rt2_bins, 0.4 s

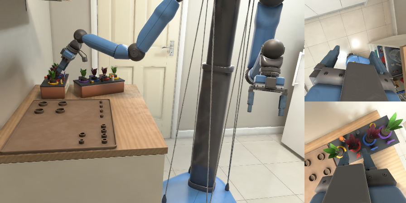R 240 -814 150, 19 -50 -84, -93 -37 0, 44. L 410 274 177, 37 7 -93, 17 -99 -1, 94. Base. Camera 1378 248 495, -87 -37 -33, -41 91 5

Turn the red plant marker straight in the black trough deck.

0 122 129 127 142 133 185 136 128 128 128 128 128 128 0 128 128 128
